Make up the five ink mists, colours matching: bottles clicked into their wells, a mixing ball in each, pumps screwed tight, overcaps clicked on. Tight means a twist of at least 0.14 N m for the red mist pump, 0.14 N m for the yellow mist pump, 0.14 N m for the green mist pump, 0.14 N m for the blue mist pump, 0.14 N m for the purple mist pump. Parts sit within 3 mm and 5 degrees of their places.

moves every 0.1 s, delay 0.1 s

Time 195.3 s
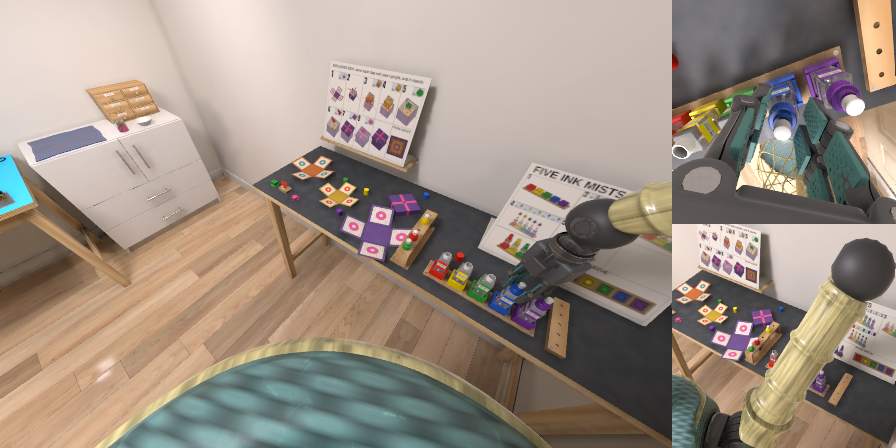C546 R614625319500600500530500405034e624466256

hold
hold
R500500499500501501466
hold
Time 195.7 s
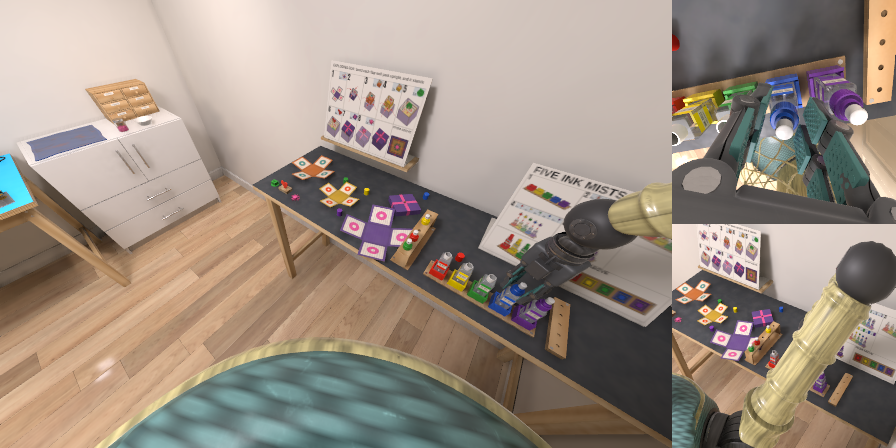C546 R614625319501600500539500408034e625466255

R500499500
hold
hold
hold
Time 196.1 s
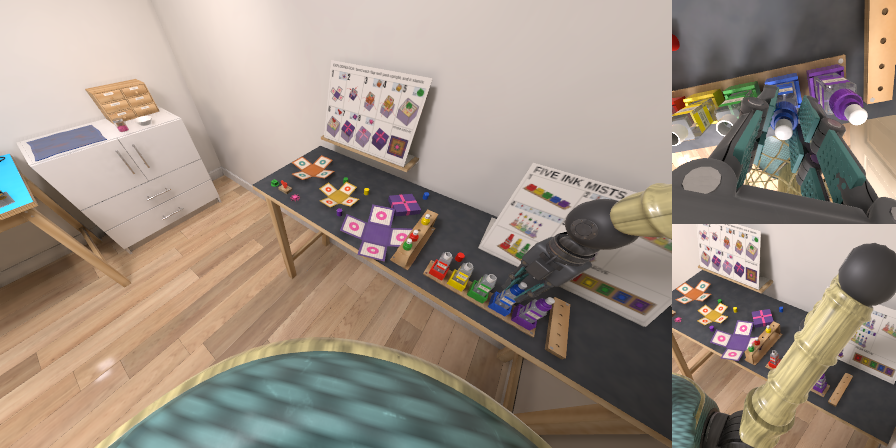C546 R614625319500600500539500408023e627467254

R500500500500510499500
R500500500500532500500
R499501500500549500500
R499502500500555500500
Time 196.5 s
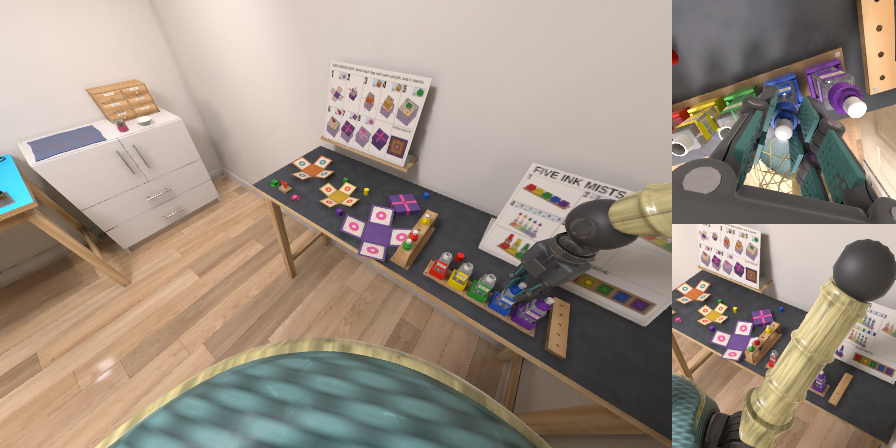C546 R614625319499600500519500402023e622465257

R499503500500556500500
R500503500500556500500
R500503500500556500500
R500503500500556500500
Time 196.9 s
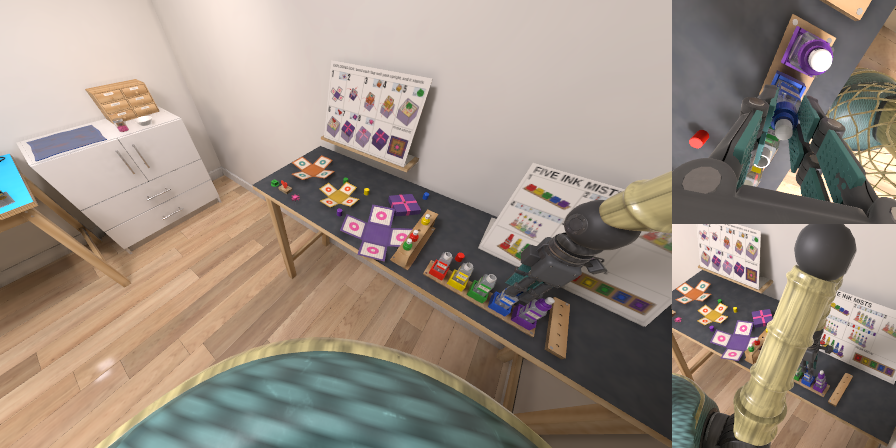C546 R614626319500600500441500420023e605459267

R500503500500556501500
R500503500500556501500
R500503500500556500500e469500523
R499503500500556500500
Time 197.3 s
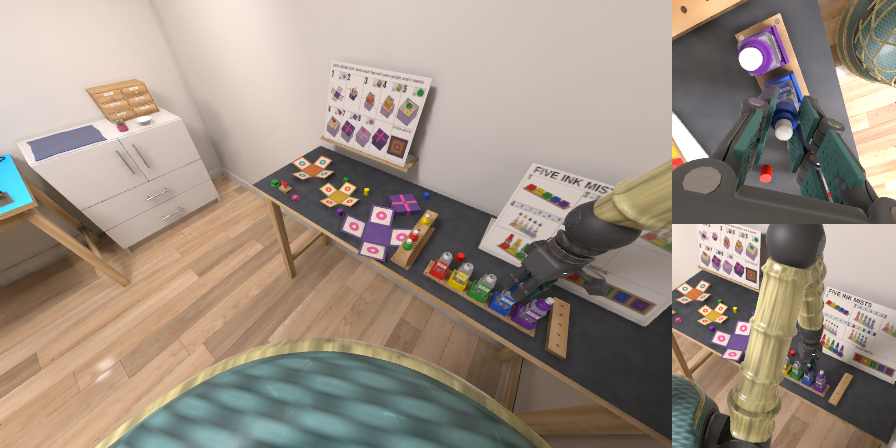C546 R614626319500600500401500490023e593458276

R499503500500556501500
R500503500500556501500
R500503499500556501500
R499503500500556501500
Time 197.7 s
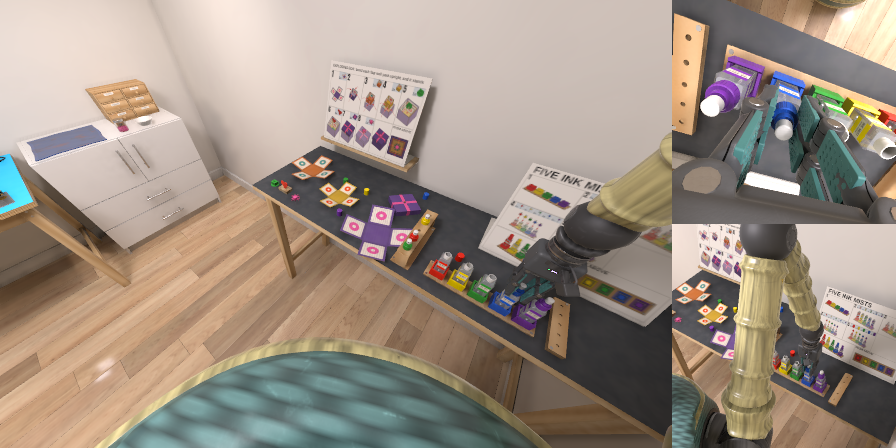C546 R614626319500600500425500567023e580458284

R499503500500556500500e466509525
R499503500500556501500
R499503500500556501500
R499503500500556500500
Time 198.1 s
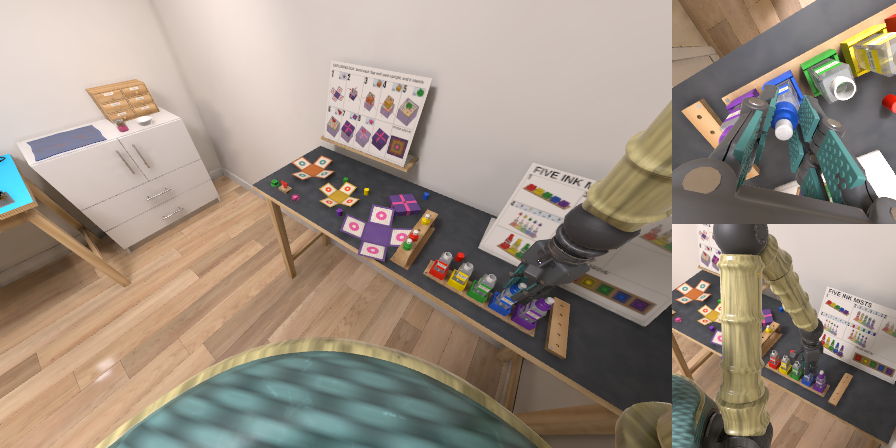C546 R614626319500600500499500600023e565461293

R500503500500550500500
R499503500500539500500e472515521
R500502500500526500511
R500502500500512500500
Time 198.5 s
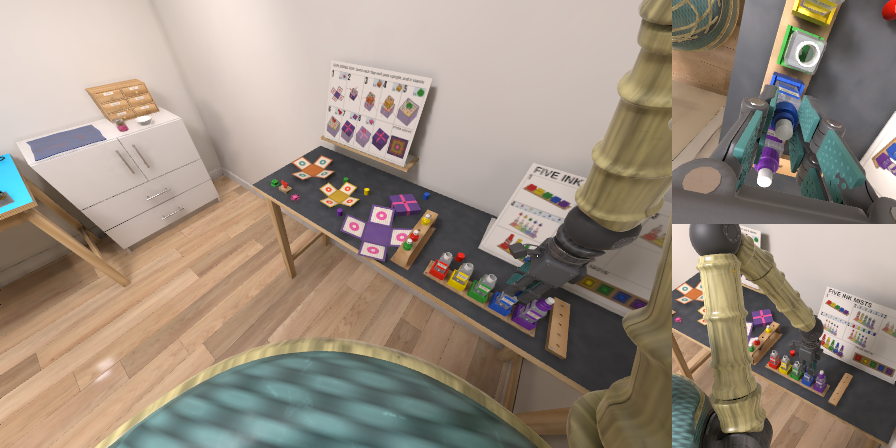C546 R614626319500600500565500576023e551467303

hold
R499501499
R499500499
hold
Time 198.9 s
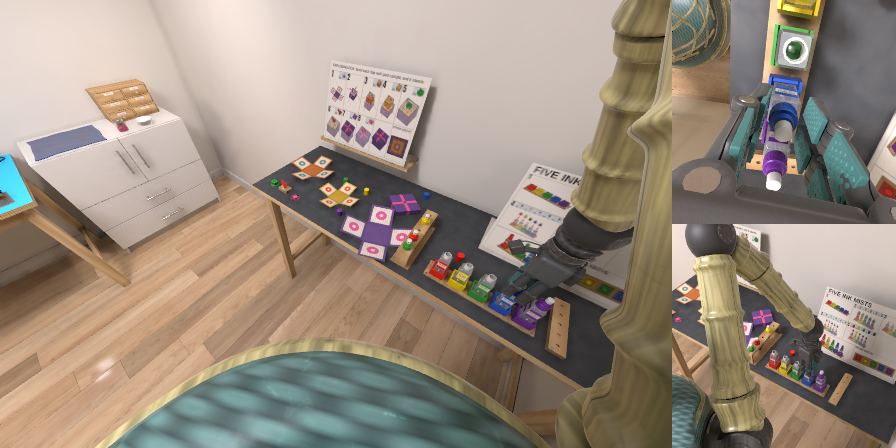C546 R614627319500600500573500569034e548469305

hold
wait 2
R500499500500477500500
R500499500500454500500
R500499499500445500500
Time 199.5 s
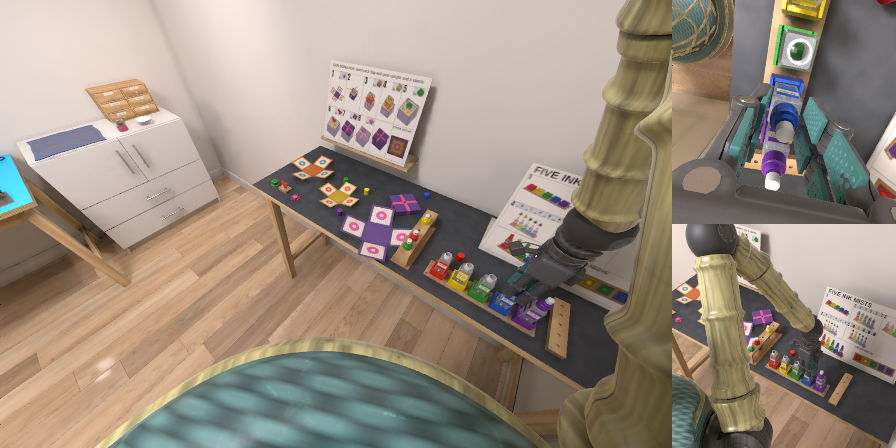C546 R614626319500600500563500577034e552467303

R500499499500444500500
R499498501500444500500
R499498501500445500500
R500499500500445500500e530493480
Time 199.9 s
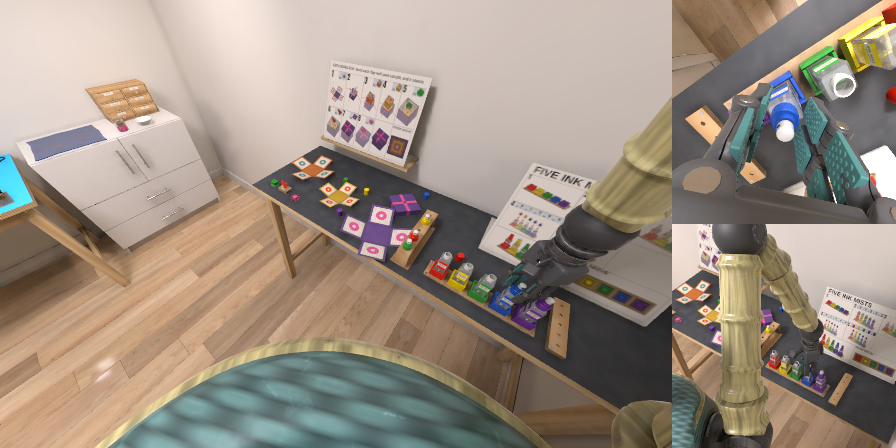C546 R614626319500600500485500599034e568460291

R500499500500445500500
R499500500500445500500
R500500500500445499500
R500500500500445499500
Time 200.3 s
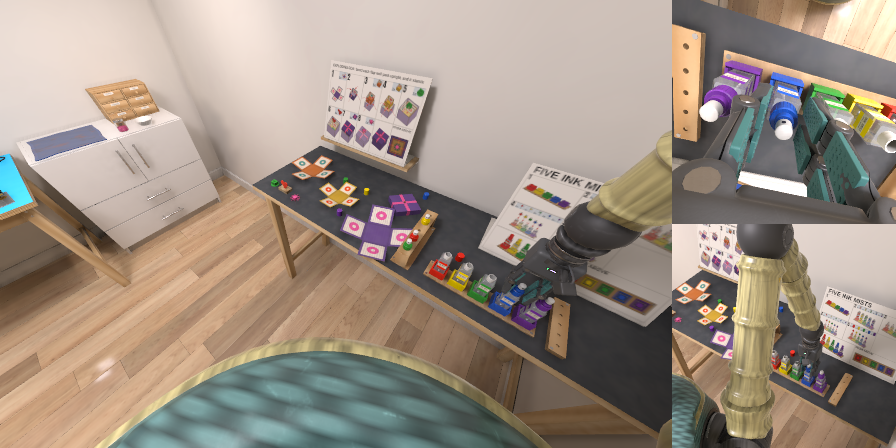C546 R614626319500600500417500556034e581458283

R499499500500445500500
R499500500500445500500
R500500500500445500500
R500500500500445500500
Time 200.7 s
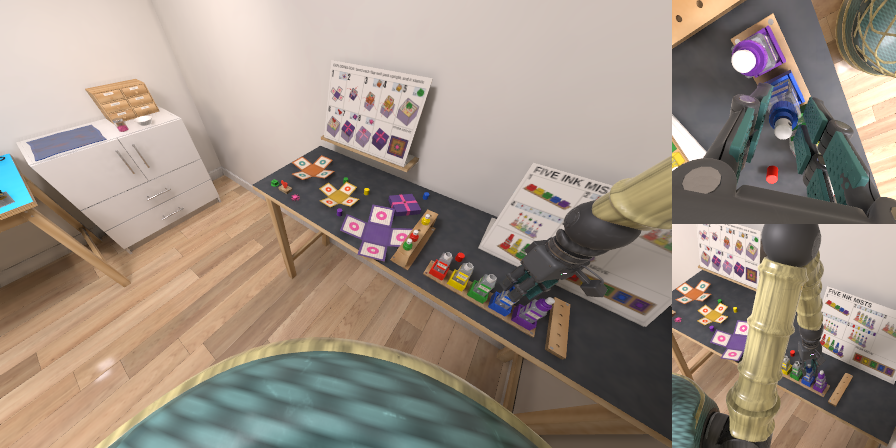C546 R614626319500600500403500477034e594458275

R500500500500445499500
R500500500500445499500
R499499500500445499500e532508480
R500499500500445500500
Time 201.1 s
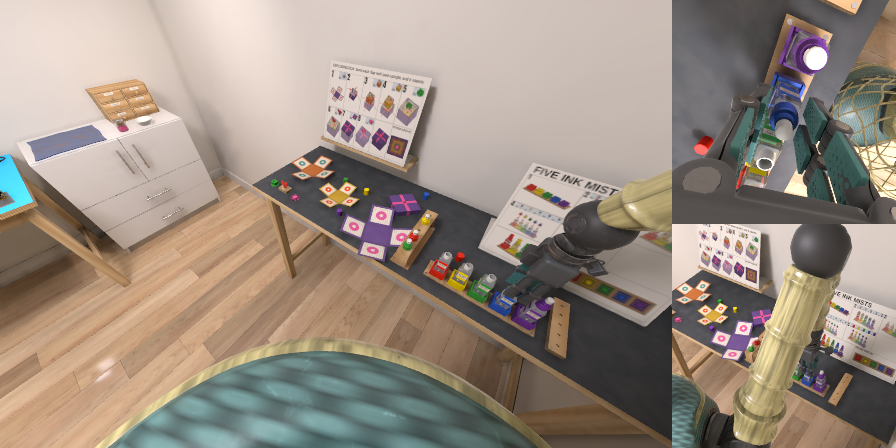C546 R614626319500600500451500413034e607460267

R500500499500447500500
R500500500500457500500
R499500500500469500500
R499500500500484499500
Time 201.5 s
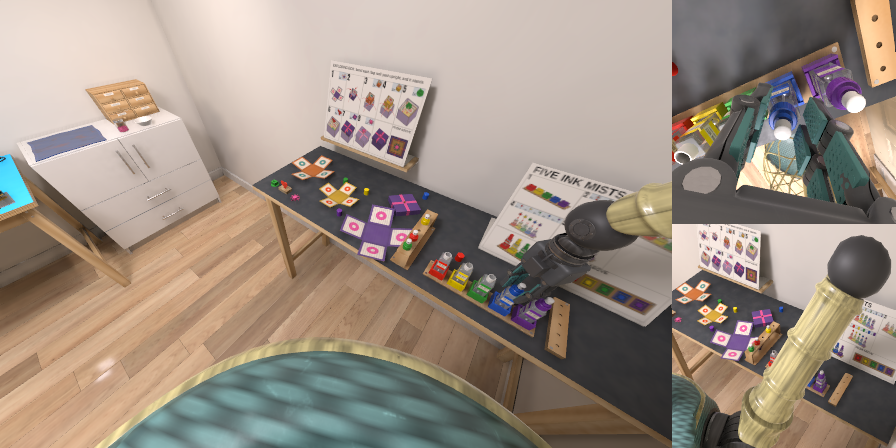C546 R614626319500600500525500403034e623465257

R499500500500495499500
hold
R499500500500500500466
R500500500
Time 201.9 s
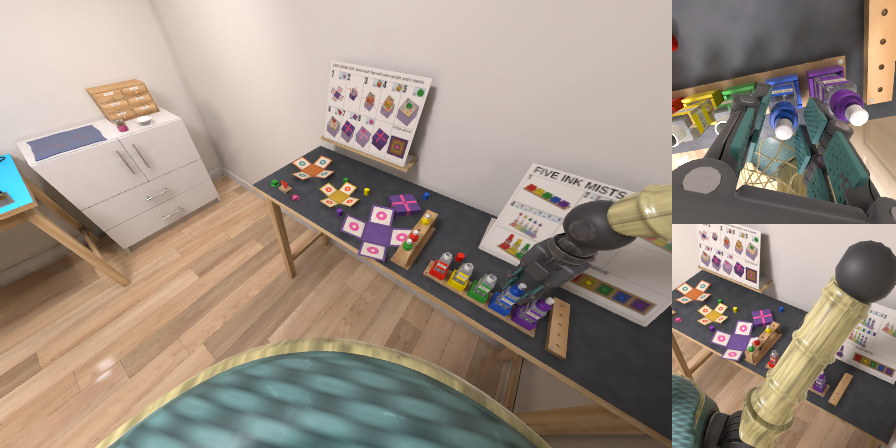C546 R614626319501600500539500408034e625466255

hold
hold
R500500500500504500500
R500500500500523501500
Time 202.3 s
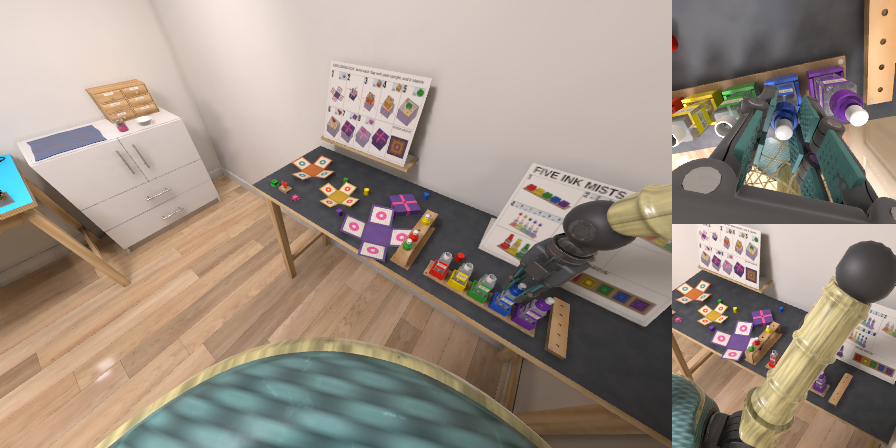C546 R614626319501600500539500408022e625466255

R500501500500544501500
R499502500500554500500
R499503500500556500500
R500503500500556500500
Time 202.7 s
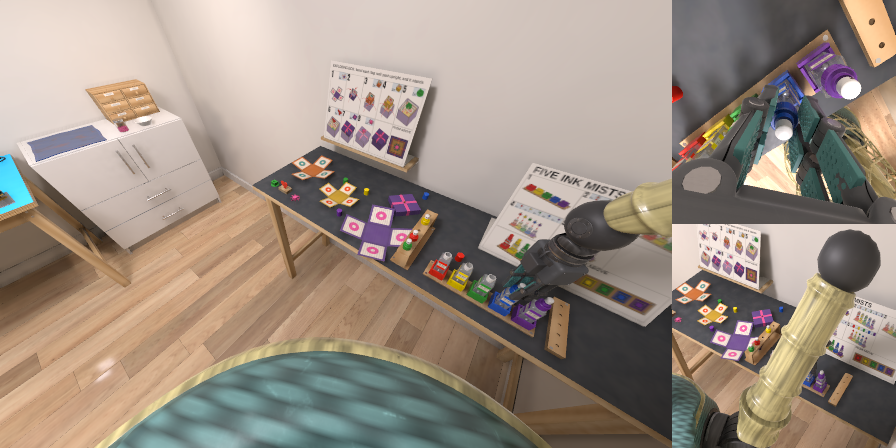C546 R614626319500600500486500401022e615462262

R500503500500556500500
R500503500500556500500
R500503500500557500500
R500503500500556500500
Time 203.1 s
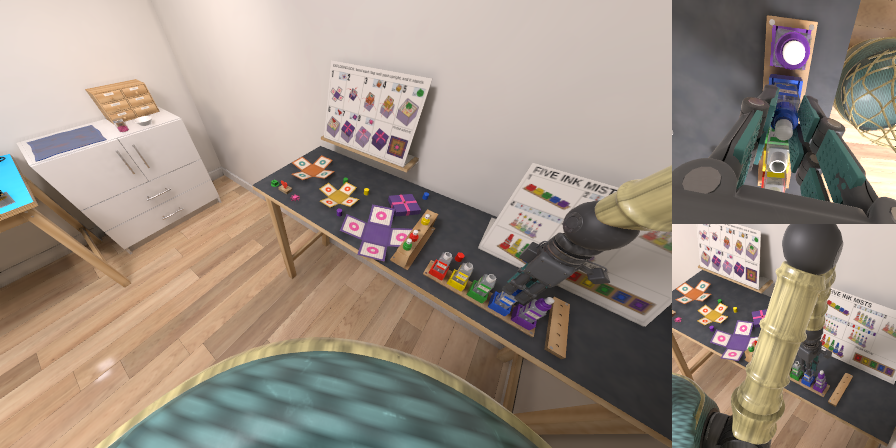C546 R614626319500600500418500443022e600459272

R500503500500556501500e470500522
R500503500500556501500
R500503500500556500500
R499503500500556500500
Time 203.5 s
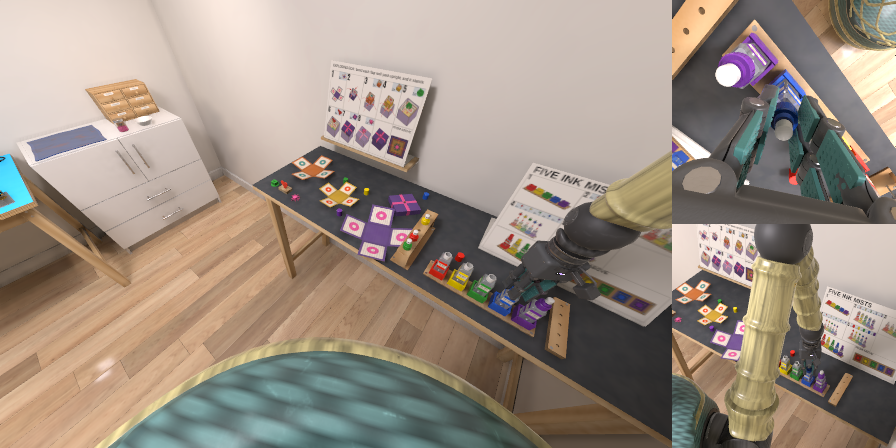C546 R614626319500600500402500522022e587458280

R500503500500557500500
R500503500500557501500
R500503500500556501500
R500503500500556500500
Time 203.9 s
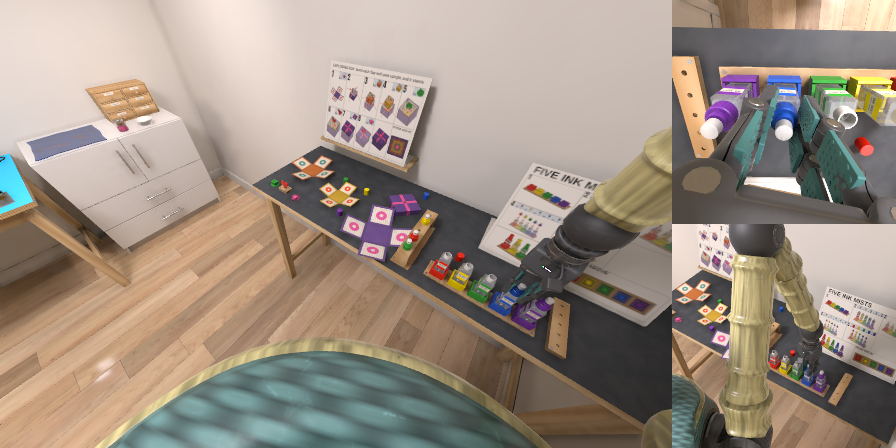C546 R614626319500600500451500587022e574459288

R499503500500556500500
R499503500500556500500
R500503500500555500500
R500502500500546500500
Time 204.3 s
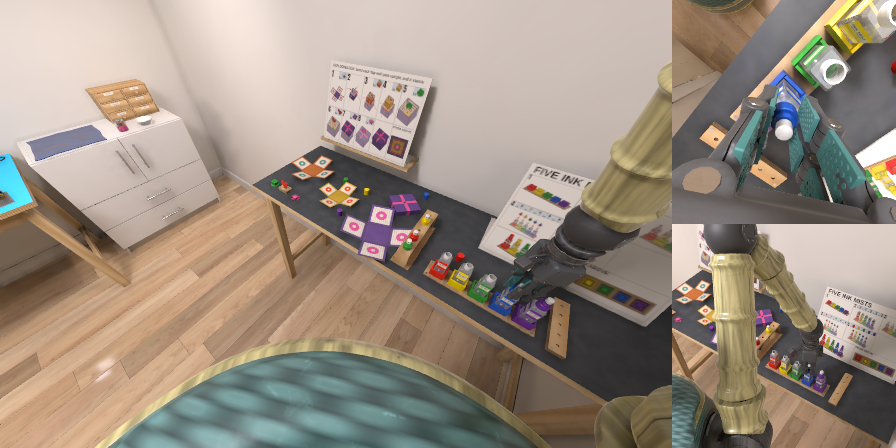C546 R614626319500600500530500596023e560463298

R500502500500534500500
R500502500500522500500
R500501499500512500500
R500501500500506500500
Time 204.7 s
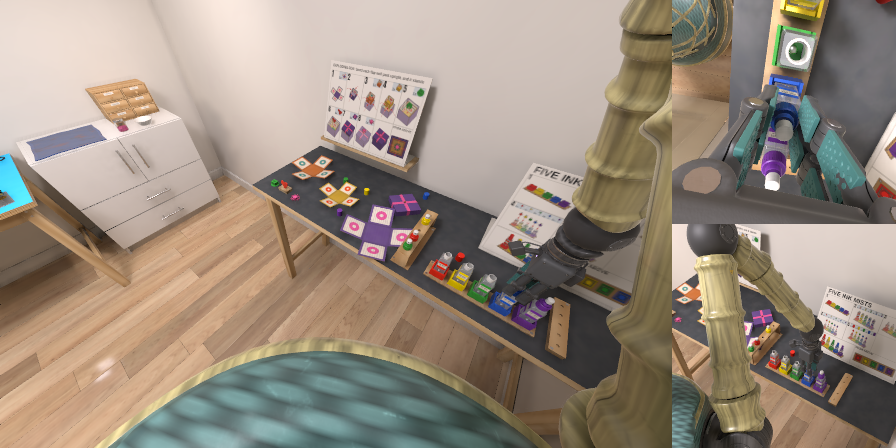C546 R614627319500600500572500569023e549468305

R500501500500504500500
hold
hold
R500501500500503500513
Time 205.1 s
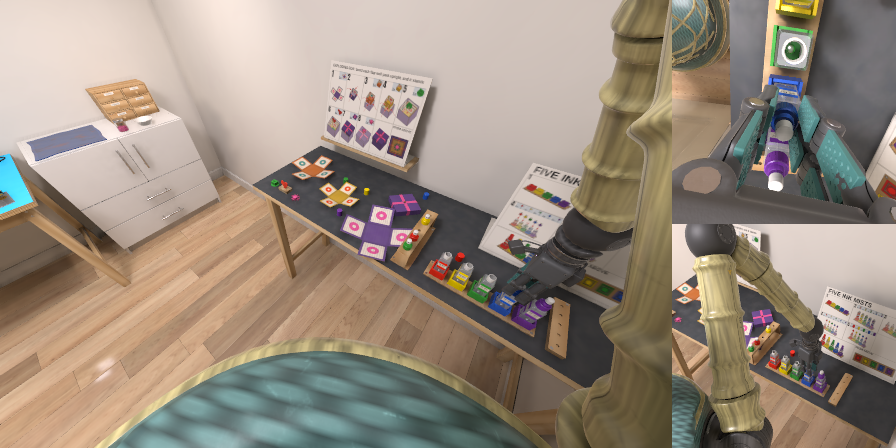C546 R614627319500600500574500567022e549469305

hold
hold
R499500500
hold
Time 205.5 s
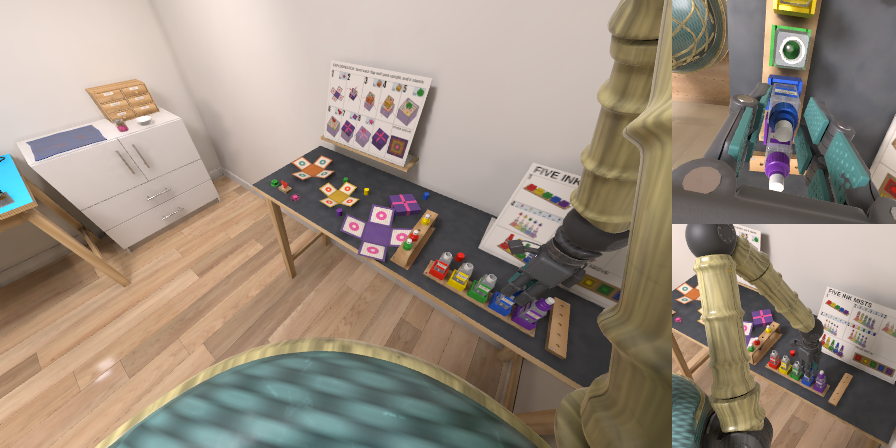C546 R614627319500600500576500565036e548469305

hold
hold
R500493499
R499485500
R497475501500498500500e486488481
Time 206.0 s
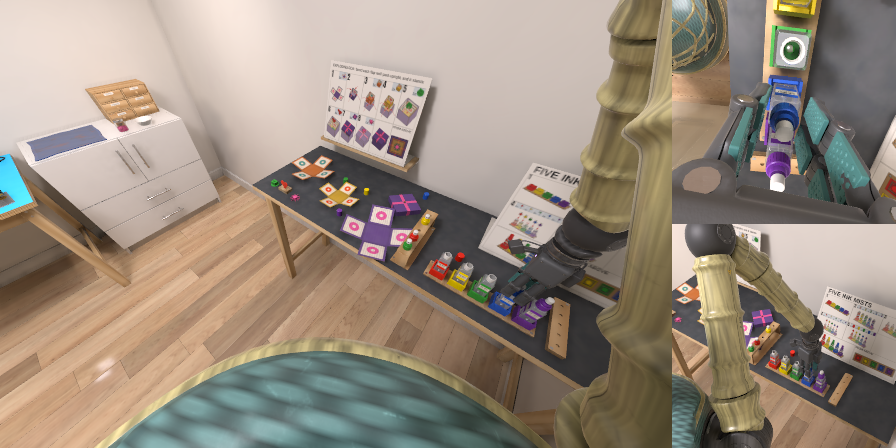C546 R614626319500600500576500565036e547469305

R494470503500494500500e493479468
R482473512500481500500e494477463
R468481521500468500500e489483470
R457490529500462500500
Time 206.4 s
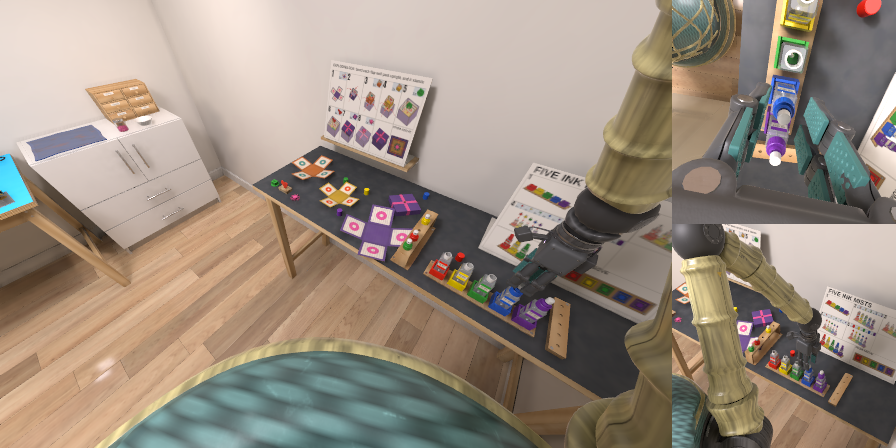C546 R610615321500600500567500574036e543461294

R452497531500461500507
R452502531500463500500
R453504531500465501506e500497494
R453505532500465501500e505498498
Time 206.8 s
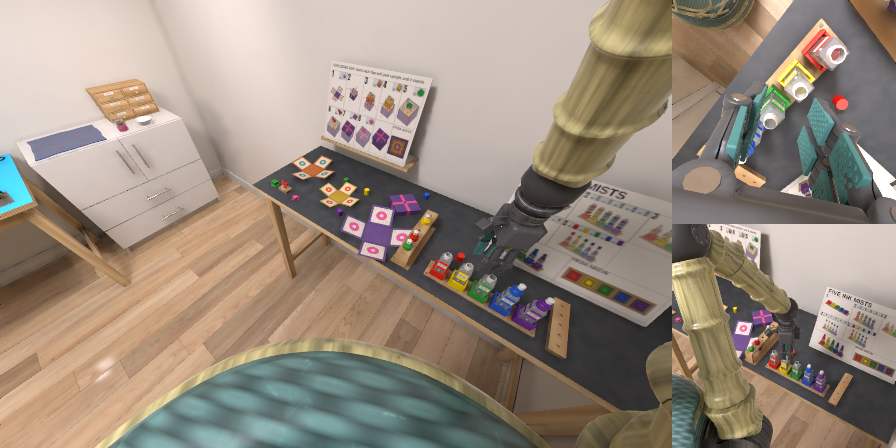C546 R591613334501600500517500599043e536459287

R452507531500465501500e504500502
R452508531500464501500
R453509530500463501500
R458509527501464501500
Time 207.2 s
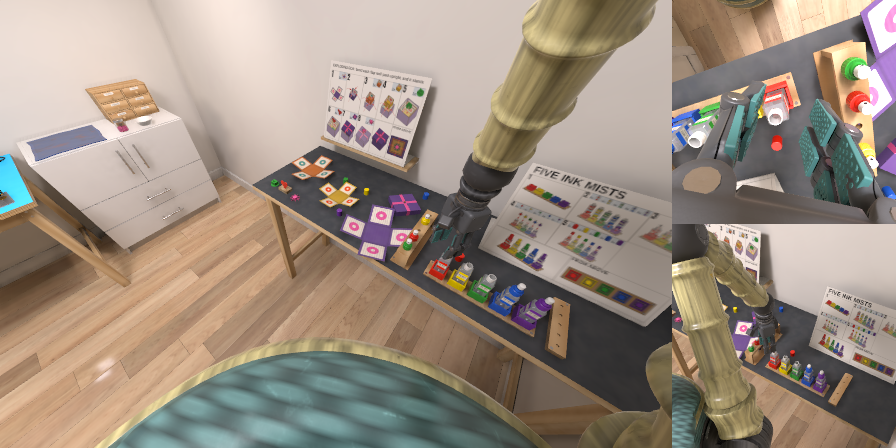C546 R571615347501600499466501594046e536459288

R465509524501466501500
R475506517501475501500
R484504510500485501500
R492502504500493501500
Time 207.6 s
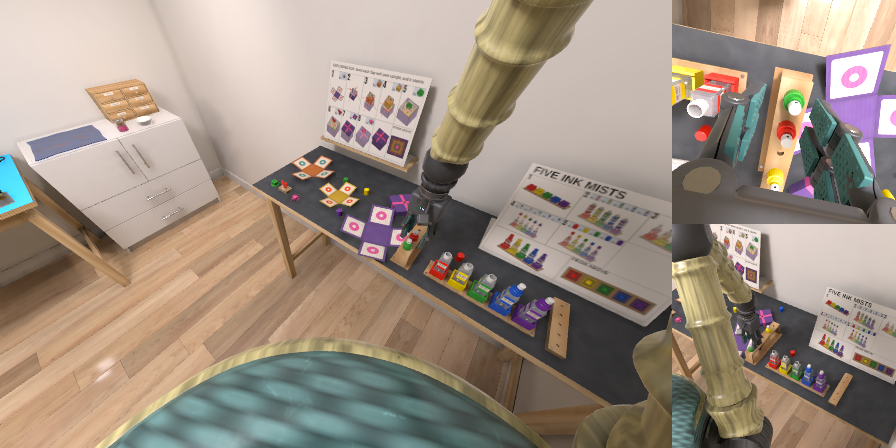C546 R556619357501600500426501568046e537461292

hold
hold
hold
R500500500
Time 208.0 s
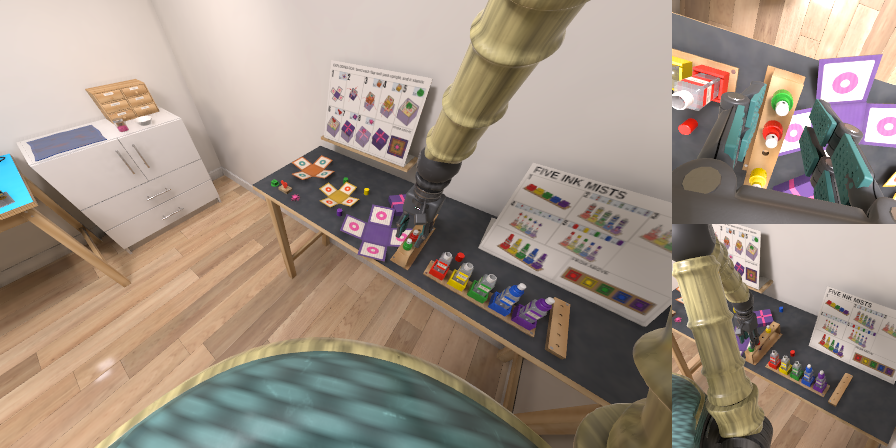C546 R554619358500600500422500563046e538461293

hold
R500503500500500500489
R501509500
R501517500
R501524501
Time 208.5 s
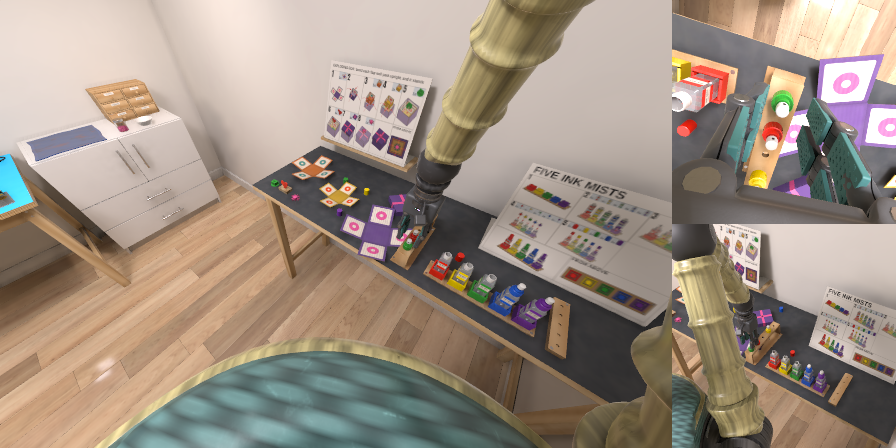C546 R555621358500600500422500563035e539462294

R500523500
R500516500
R500508500
R500503500
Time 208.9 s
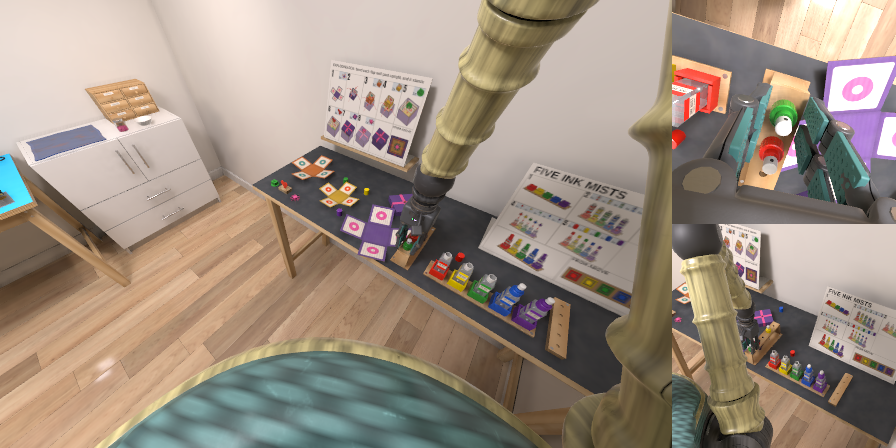C546 R555630358500600499422500563035e541467301

hold
hold
R500499500500500500465
hold
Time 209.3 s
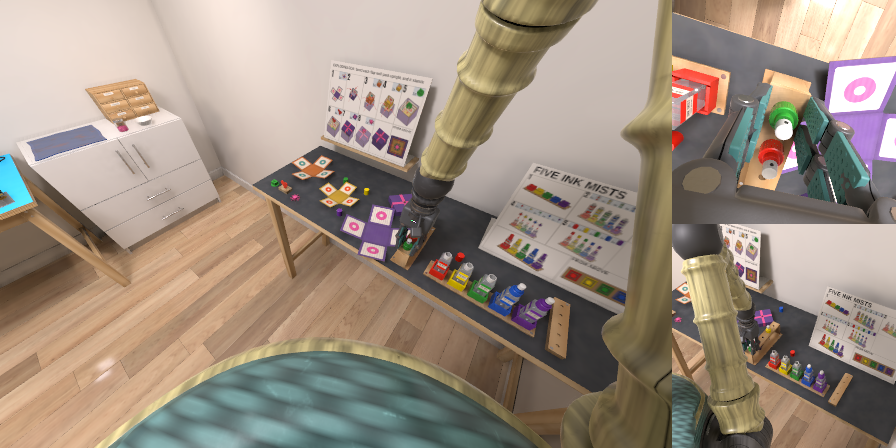C546 R555631358500600500422500563035e541467302

R500500500
hold
hold
hold
R500493499
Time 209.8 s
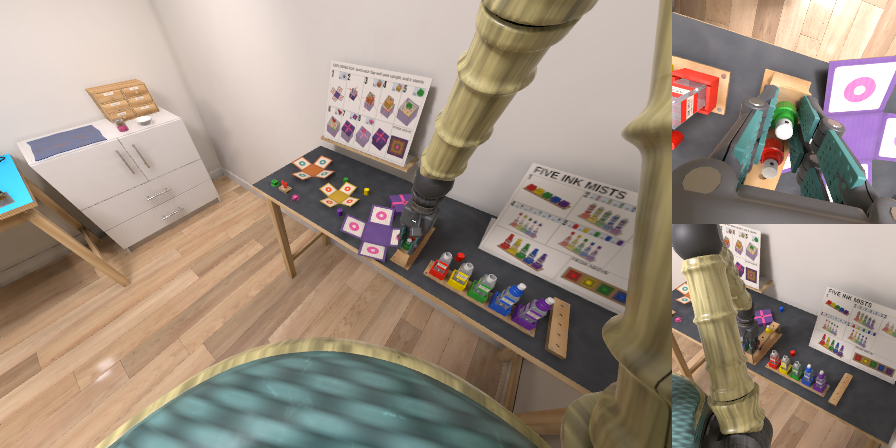C546 R555631358500600500422500563023e541467302

R500484499
R499471500
R499461500
R500460500
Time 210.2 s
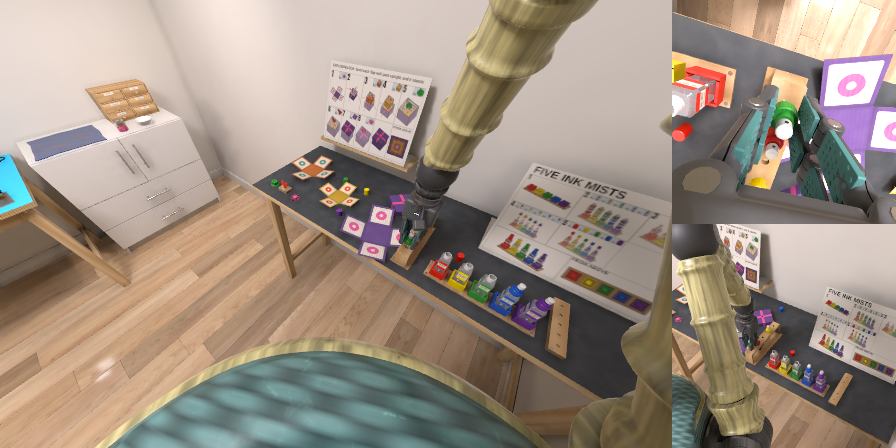C546 R555622358500600500422500563023e540464296

R502465499500499500500e501485472
R510475494500495500500e519486478
R519484488500490500500e530487481
R530490481500485500500
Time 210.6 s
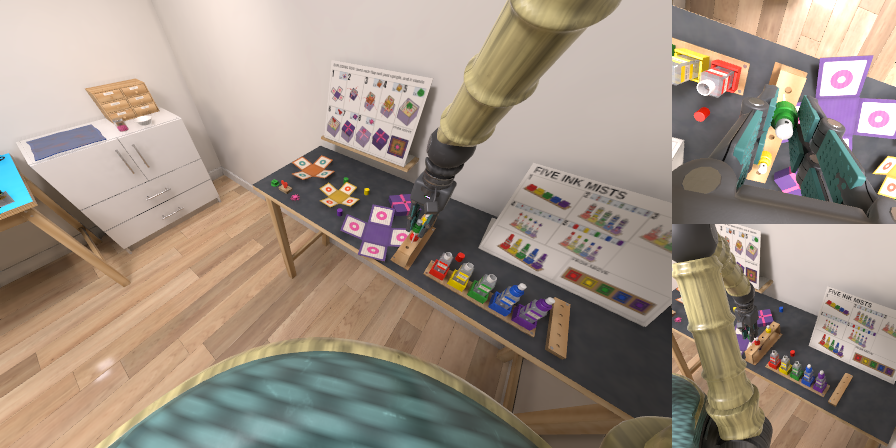C546 R558609356500600500419500559023e542457284

R537492477500482500500
R542495473499481499500
R547497471499481499500
R548499469500481499500e538494478
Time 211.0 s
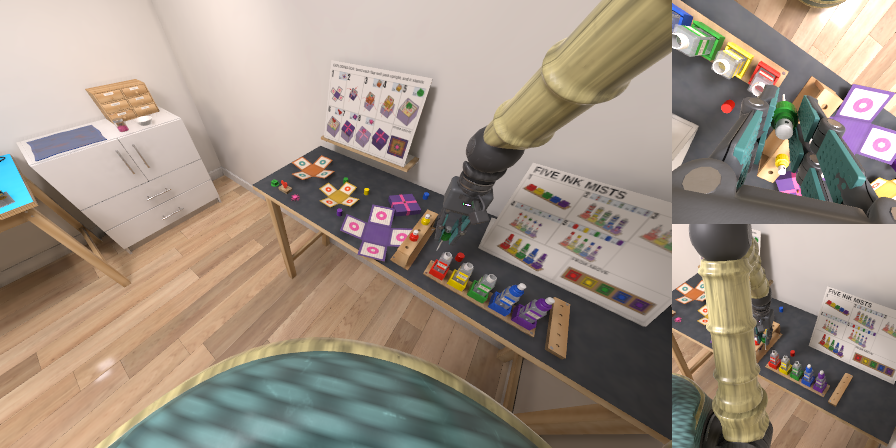C546 R574606346499600500407499536022e559452276

R548500469500481499500e536496477
R544500472500481499500
R538500476499482499500
R530500481499485499500
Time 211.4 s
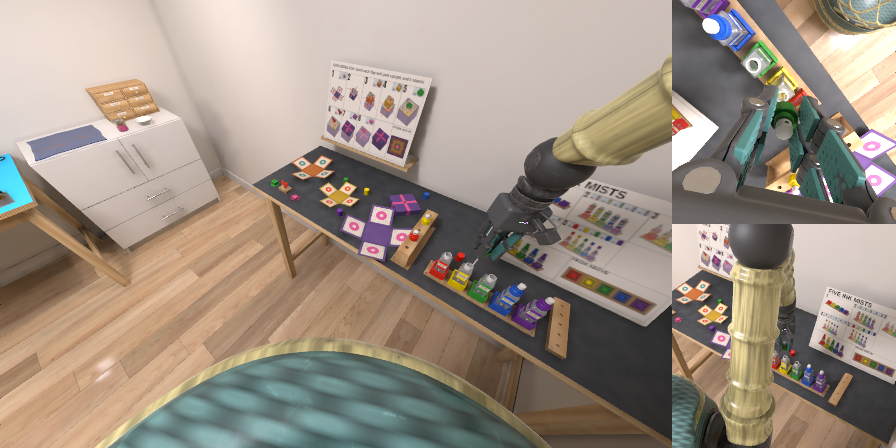C546 R593605334499600501400499508022e578450265

R521501486499488499500
R513501491500492498500
R509500495500495499500
R504500497
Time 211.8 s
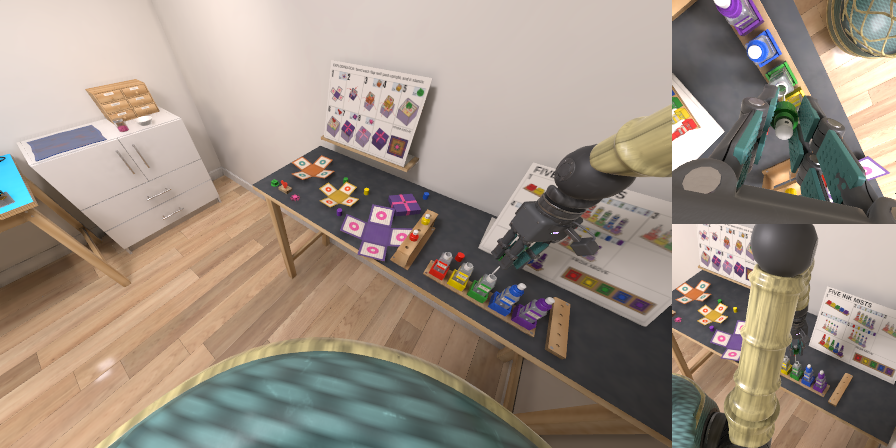C546 R602606328500600500400500493022e587450259

hold
hold
hold
R500499501500493499500
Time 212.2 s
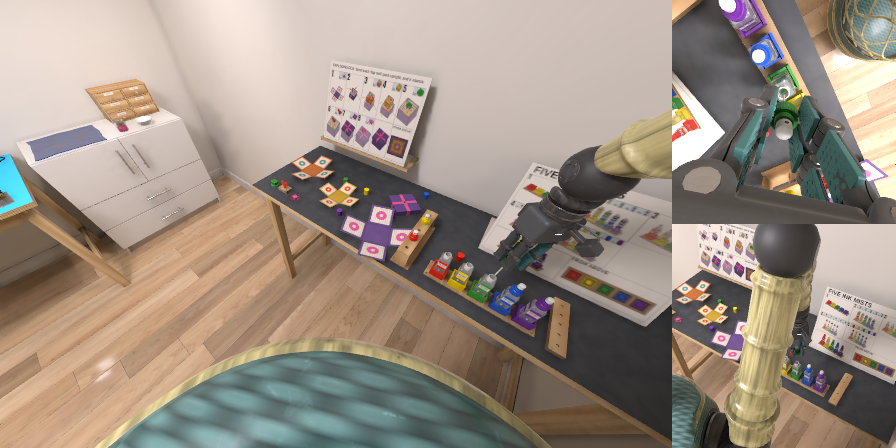C546 R603606328500600500400500491022e588450258

R500500500500485500500
R500504500500472500500
R500508500500459500500
R500512500500450500500
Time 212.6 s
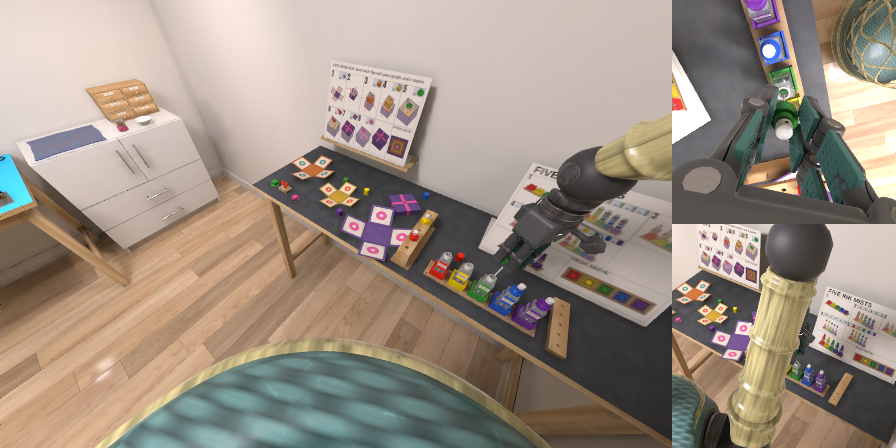C546 R603607328500600500408500461022e593452257

R500516500500445500500
R500519500500444499500
R499520500500444499500
R499519501500444500500
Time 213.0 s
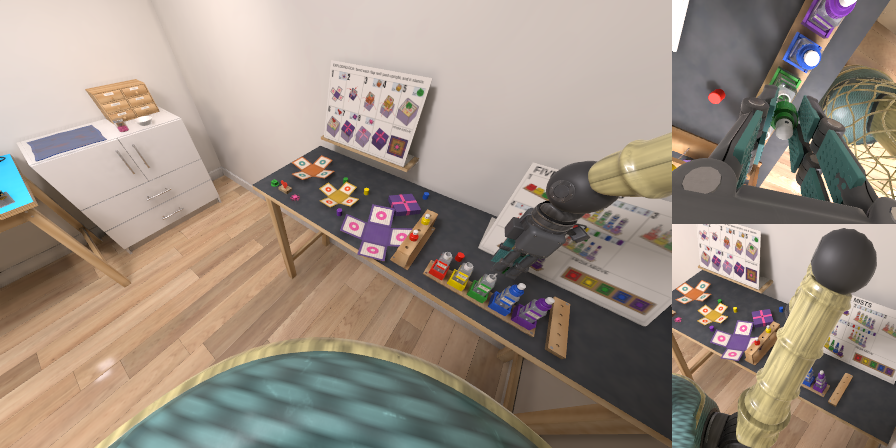C546 R603614328500600499465500406022e613459256

R500517500500445500500
R500512500501450500500
R499508499501457500500
R499503500500470500500e525518494
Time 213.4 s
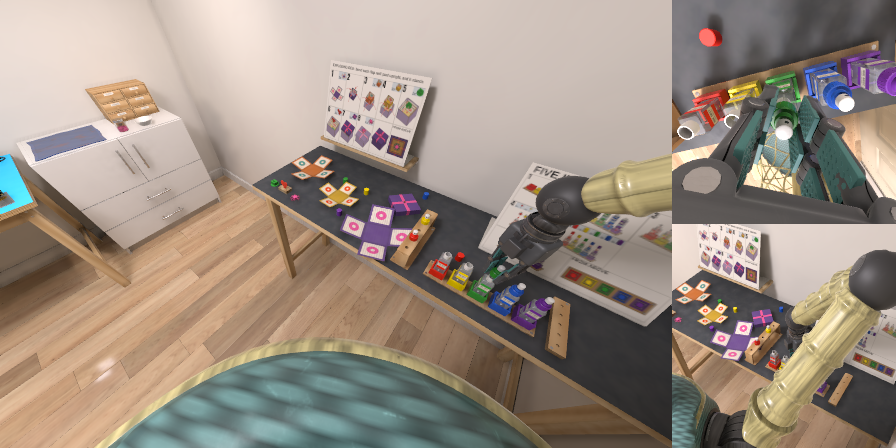C546 R602620328500600500541500409022e632471255

R499501500500482500500
R499500500500491500500
hold
hold
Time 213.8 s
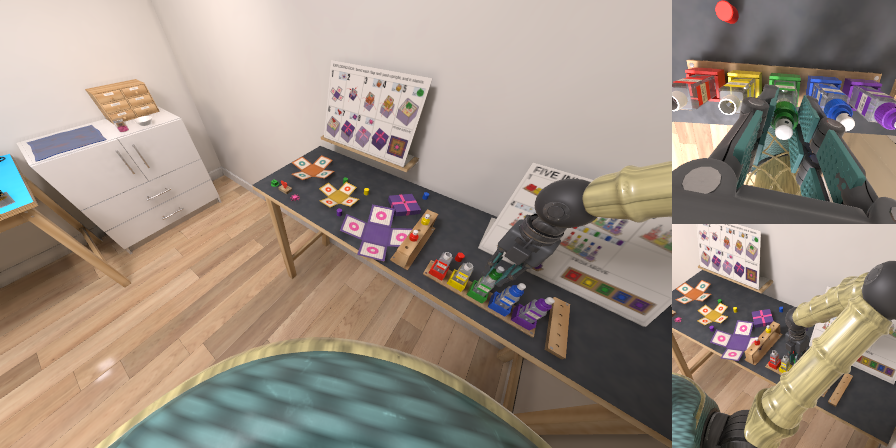C546 R603621328500600500562500422022e639476253

hold
R500502500
R500505501
R500507501
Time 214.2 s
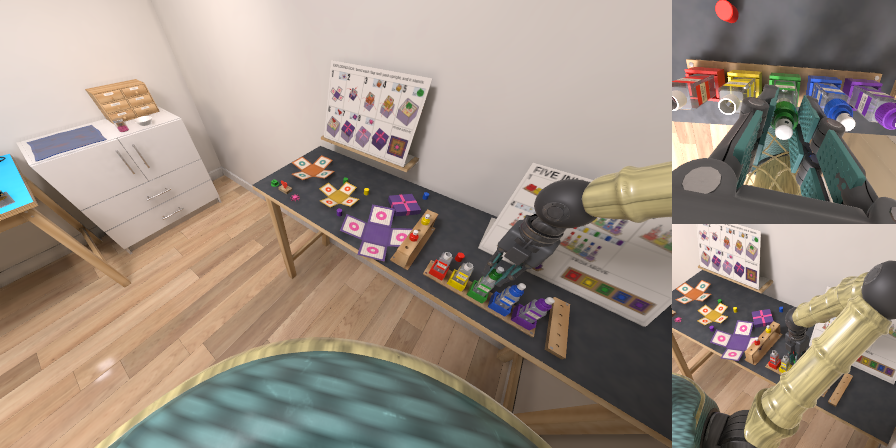C546 R603622328500600500562500422022e639477253

R500507500
R500506500
R500506500500504500500
R500504500500522500500
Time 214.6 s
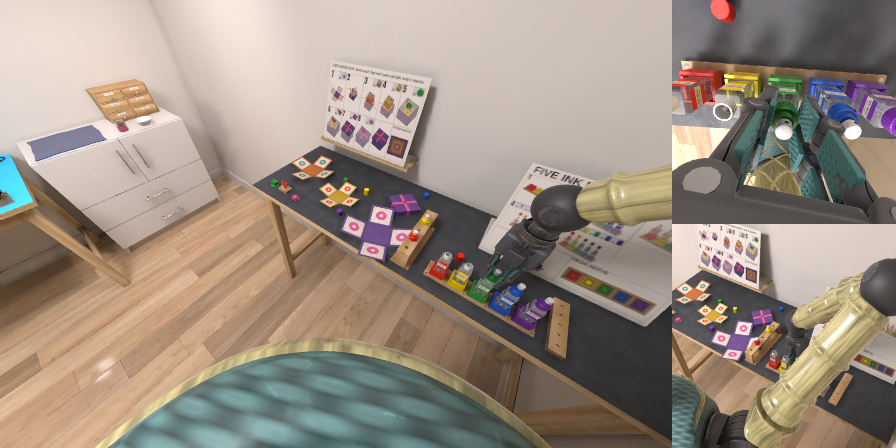C546 R603625328500600500562500421023e639477256

R500503500500542500500e470481515
R499503500500552500500
R500503500500554500500
R500503500500554500500
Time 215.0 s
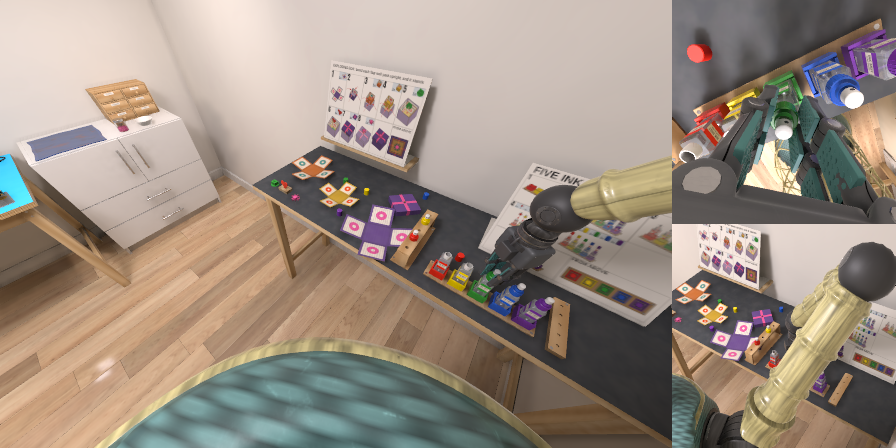C546 R603625328500600500506500400023e629470261

R500503500500555500500
R500503500500555500500
R500503500500555500500
R500503500500554500500
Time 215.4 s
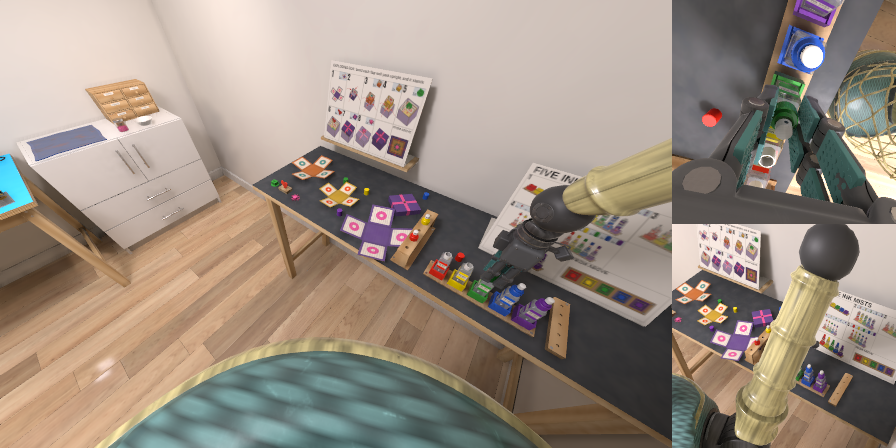C546 R603625328500600500433500426023e610462269

R500503500500554500500
R500503500500555501500
R500503500500555501500
R500503500500555501500
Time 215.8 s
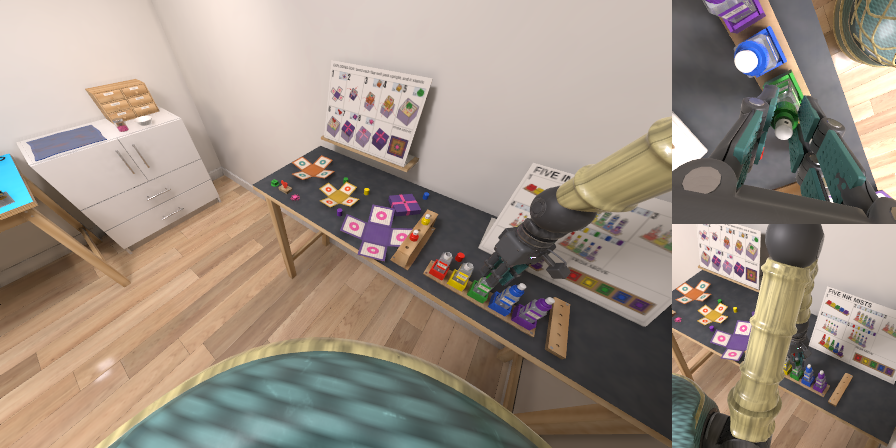C546 R603625328500600500400500497023e594459277

R499503500500554500500
R499503500500554500500
R500503500500555501500
R500503500500555501500
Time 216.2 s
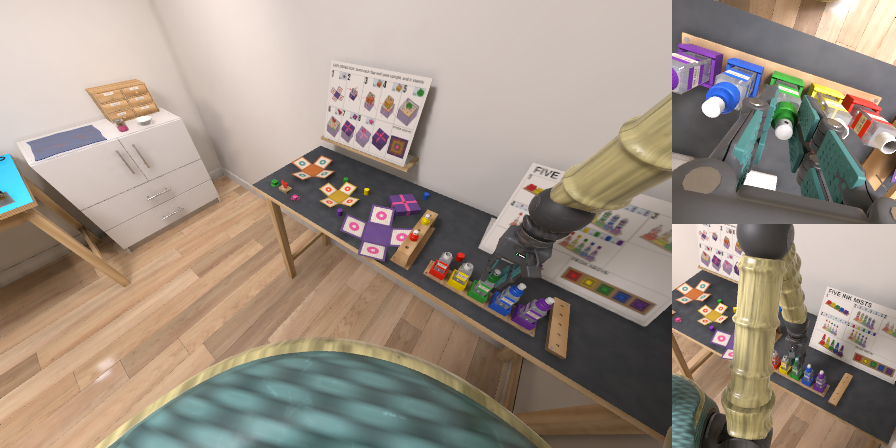C546 R603625328500600500428500569023e580458283

R500503500500554501500
R499503500500554500500
R499503500500555500500
R499503500500555500500e470508518
